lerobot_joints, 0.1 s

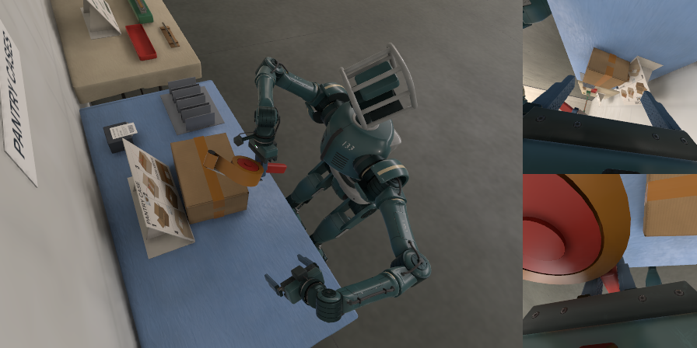R joints 120 12 -93 80 -60 82 -119, 456 48 385, 8 26 -96, 15 -96 -25, 22. L joints 107 70 -97 71 140 -89 107, 491 375 328, 12 -74 -67, 98 20 -3, 110. Torso joints 365. Base. Camera 762 606 1240, -29 -51 -81, -93 35 11
{"right_j1.pos": 120.2, "right_j2.pos": 12.2, "right_j3.pos": -93.5, "right_j4.pos": 79.8, "right_j5.pos": -60.1, "right_j6.pos": 82.2, "right_j7.pos": -119.1, "right_grip.pos": 20, "left_j1.pos": 106.5, "left_j2.pos": 70.0, "left_j3.pos": -97.0, "left_j4.pos": 71.0, "left_j5.pos": 139.9, "left_j6.pos": -88.9, "left_j7.pos": 106.9, "left_grip.pos": 100, "t1.pos": 365.3, "forward.pos": 0.0, "left.pos": 0.0, "turn_left.pos": 0.0}

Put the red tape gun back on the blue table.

{"right_j1.pos": 120.4, "right_j2.pos": 12.1, "right_j3.pos": -93.4, "right_j4.pos": 80.0, "right_j5.pos": -60.3, "right_j6.pos": 82.0, "right_j7.pos": -118.9, "right_grip.pos": 0, "left_j1.pos": 106.5, "left_j2.pos": 70.2, "left_j3.pos": -97.0, "left_j4.pos": 70.9, "left_j5.pos": 139.9, "left_j6.pos": -89.0, "left_j7.pos": 106.7, "left_grip.pos": 100, "t1.pos": 365.5, "forward.pos": 7.1, "left.pos": 5.9, "turn_left.pos": 3.6}
